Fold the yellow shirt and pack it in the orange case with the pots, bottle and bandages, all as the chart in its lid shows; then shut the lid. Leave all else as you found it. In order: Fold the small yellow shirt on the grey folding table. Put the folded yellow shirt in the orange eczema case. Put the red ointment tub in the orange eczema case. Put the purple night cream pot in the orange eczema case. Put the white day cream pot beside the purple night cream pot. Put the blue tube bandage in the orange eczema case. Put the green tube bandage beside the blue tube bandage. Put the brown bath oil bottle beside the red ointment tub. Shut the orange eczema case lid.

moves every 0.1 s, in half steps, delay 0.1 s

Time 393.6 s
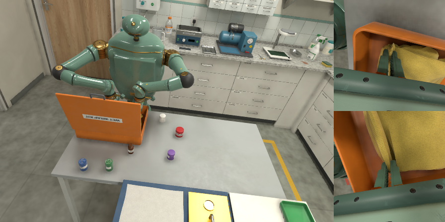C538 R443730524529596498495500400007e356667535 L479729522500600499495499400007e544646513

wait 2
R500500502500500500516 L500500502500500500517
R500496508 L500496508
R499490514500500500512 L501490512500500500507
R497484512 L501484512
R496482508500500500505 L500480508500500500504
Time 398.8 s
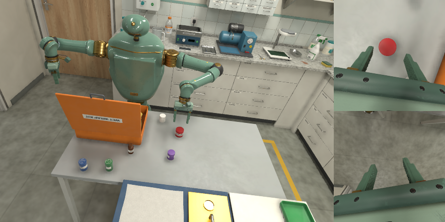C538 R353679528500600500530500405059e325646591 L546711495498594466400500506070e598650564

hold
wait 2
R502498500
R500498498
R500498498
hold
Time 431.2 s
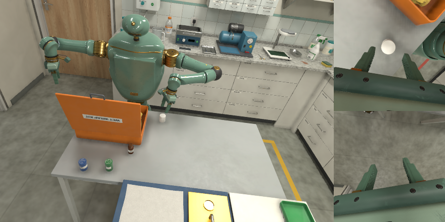C538 R353678528500600500529500404059e325645591 L520711524481598492463501593062e596654559

hold
hold
hold
L500506500
L498514500500498500500
L498526500
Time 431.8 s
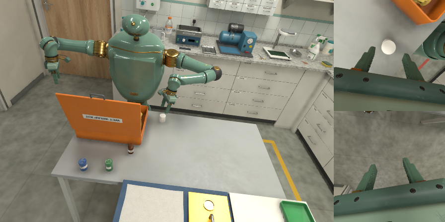C538 R353678528500600500529500404059e325645591 L520712524481598492463501593062e596654558

L498534500
L496538500502500502500
L496540500
L498540500
L498536500
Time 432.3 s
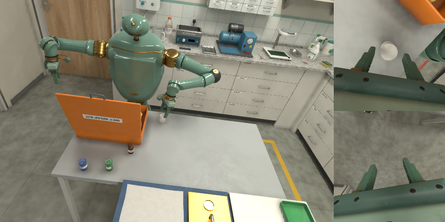C538 R353678528500600500529500404059e325645591 L519722524480598493462499593062e595658557

L498528500
L498518500
L500508500
hold
hold
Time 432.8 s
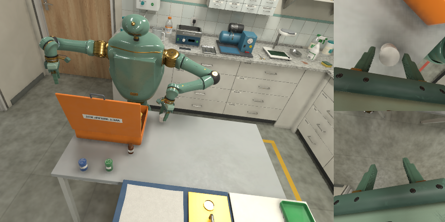C538 R353678528500600500529500404059e325645591 L519728524480598493462499593062e594661556

L500500502
hold
L500500502500500500485
L500498500
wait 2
L500500500500500500491
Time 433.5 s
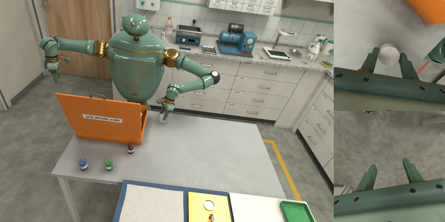C538 R353678528500600500529500404059e325645591 L519728524480598493462499593047e594660556

hold
hold
L500500502500500500490
L500500502500500500490
L500500502500500500490
hold
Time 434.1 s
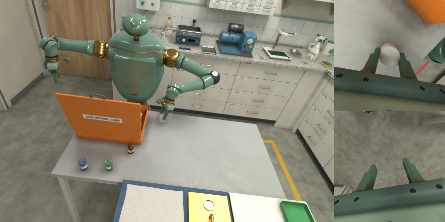C538 R353678528500600500529500404059e325645591 L519728524480598493462499593041e594660556

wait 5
L500500500
hold
hold
L500486500
L500466498498500500500
L500444496
L496430494
L479428489500500498500
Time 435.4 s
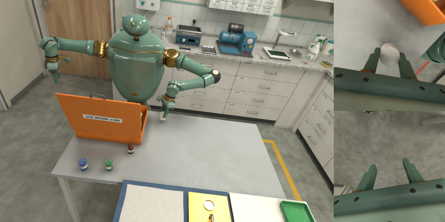C538 R353678528500600500529500404059e325645591 L519723523480598492462500593041e595658557

L461432482e473474445
L441440477
L427448476
L423462478
L425478480
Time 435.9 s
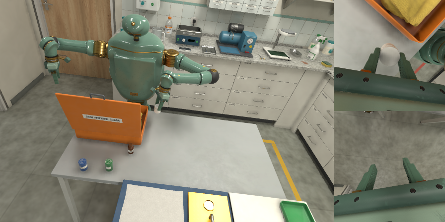C538 R353678528500600500529500404059e325645591 L506704518481598492462501593041e586651542

L425488484
L423494486
L419496488
L415496490
L414496492
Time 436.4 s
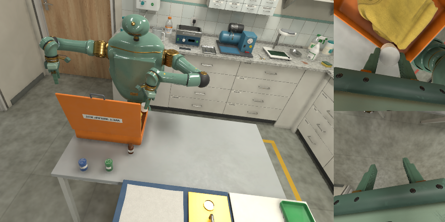C538 R353678528500600500529500404059e325645591 L485700513482598492462501593041e567649524

L416496492500500502500
L416498492
L415498490
L415498490
L415500490
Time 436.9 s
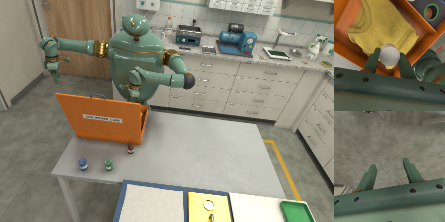C538 R353678528500600500529500404059e325645591 L462700511481598492462500593041e544648513

L419508490
L421516488
L421522486
L423524488
L439520491
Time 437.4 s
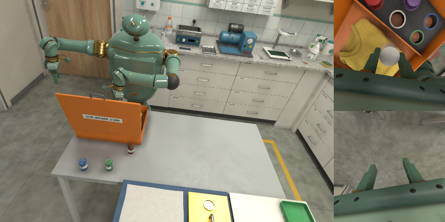C538 R353678528500600500529500404059e325645591 L442702508482598492462500593041e522650511

L462514494
L484508497
hold
L500500500
hold
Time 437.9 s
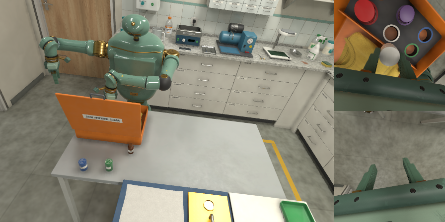C538 R353678528500600500529500404059e325645591 L430706506481598492462500593041e513653512

hold
L494500498
L486502495
L478506491
L471510489
L472512491
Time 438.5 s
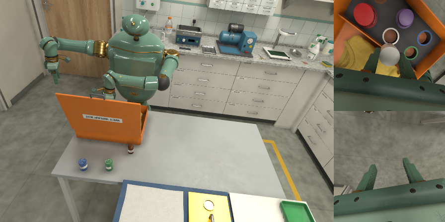C538 R353678528500600500529500404059e325645591 L427707505481598492462500593041e509654512

L476514493
L482518493
L488522495
L492526498
L494530498
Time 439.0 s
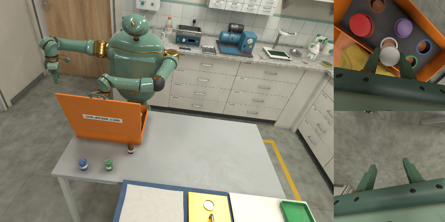C538 R353678528500600500529500404059e325645591 L421711502481598492462500593041e503657514

L496526500
L498518500
L500508500
hold
hold
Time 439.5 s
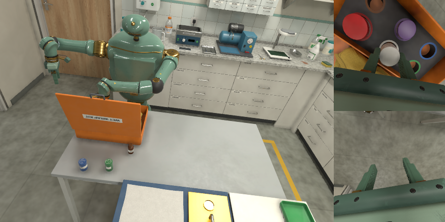C538 R353678528500600500529500404059e325645591 L420718502481598492462500593041e502661515

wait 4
L500496500
hold
hold
hold
L500502502
L500506504
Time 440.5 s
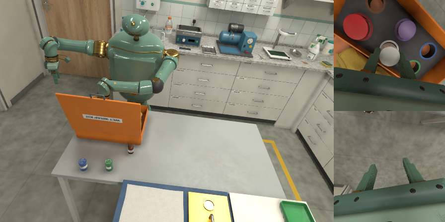C538 R353678528500600500529500404059e325645591 L420718502481598492462500593041e502661515

L500508502
L500510502
L502510502
L502508502
L500508500
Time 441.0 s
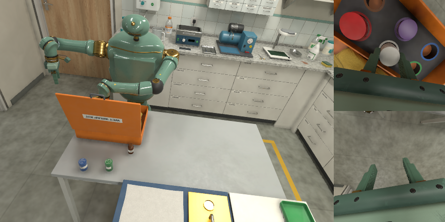C538 R353678528500600500529500404059e325645591 L420721502481598492462500593041e502663515

L500510500
L500510502e500500500
L500508502
L500508500
L500510500
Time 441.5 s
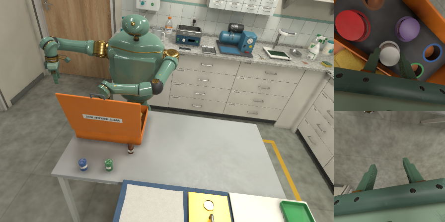C538 R353678528500600500529500404059e325645591 L420723502481598492462500593041e502664516

L500510502
L502508502
L502508502
L500510500
L500510500
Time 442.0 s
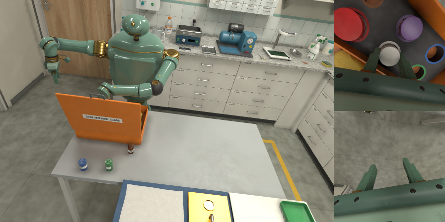C538 R353678528500600500529500404059e325645591 L420726502481598492462500593041e502665516

L500508500
L500498500
hold
hold
hold
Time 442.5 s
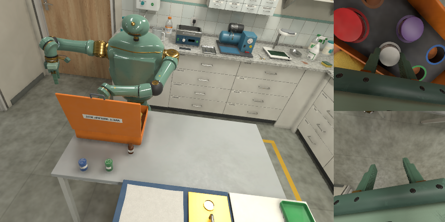C538 R353678528500600500529500404059e325645591 L420727502481598492462500593041e502666516

hold
hold
L500500502500500500510
L500500502500500500507
hold
L502498500
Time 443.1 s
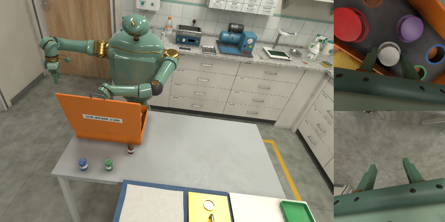C538 R353678528500600500529500404059e325645591 L420727502481598492462500593048e501666516

hold
hold
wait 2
L500488500
L500472500
L500454500
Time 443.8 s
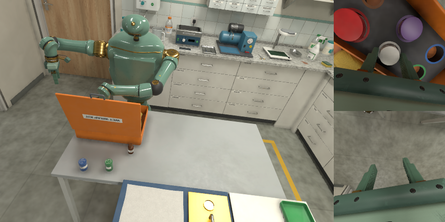C538 R353678528500600500529500404059e325645591 L420725502481598492462500593048e502665516

L500442502
L500438502
L504440502502500500503
L514440503
L528442509
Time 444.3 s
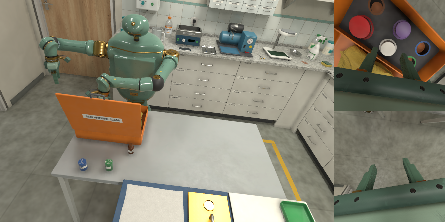C538 R353678528500600500529500404059e325645591 L420709502481598492462500593051e502657514

L541444512
L549448516500500498504
L551454515
L551460513
L547472512
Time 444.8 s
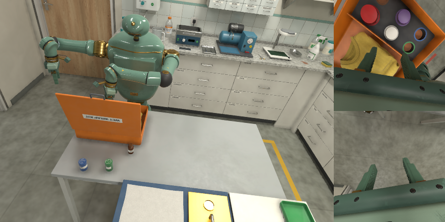C538 R353678528500600500529500404059e325645591 L432695506481598492462500593055e513647512

L539480510
L534482508500498500500
L536484506500496500500
L536484506502494500500
L534484506502494498500
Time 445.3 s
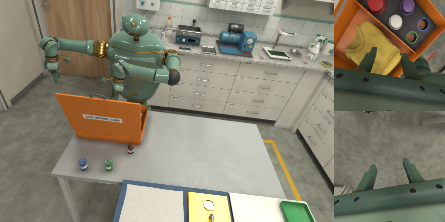C538 R353678528500600500529500404059e325645591 L441690508481598491461500592055e524642511

L534484506500492498500
L534486506500490500503
L534488508502488500500
L532486506502486498500
L532486506500486498500
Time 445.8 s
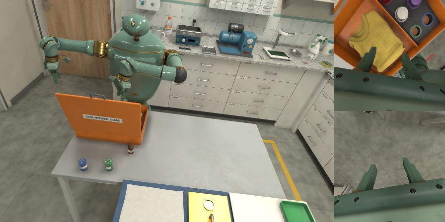C538 R353678528500600500529500404059e325645591 L451686510481598490453500588058e533638512

L532488506500484500500
L534488506502482500500
L532490504502480498500
L532490504500478498500
L530490504500478498500
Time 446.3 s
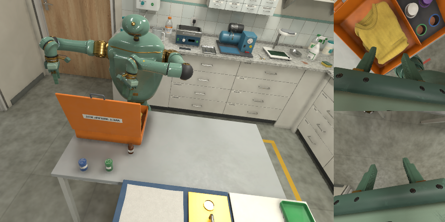C538 R353678528500600500529500404059e325645591 L460683511484598488438500578058e541633514

L530490504502476500500e523474513
L530492504502474500500
L530490502502474498500
L530492502502472498500
L528494503500470498500
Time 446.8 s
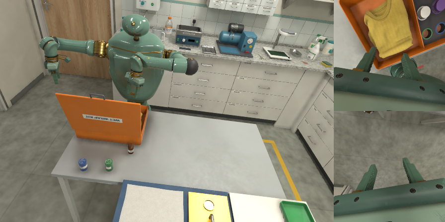C538 R353678528500600500529500404059e325645591 L468681512487598485422499563058e547627518

L528494505500470498500
L528494503502468500500
L528494501502466500503
L528494501500466498500
L526494501500466498500
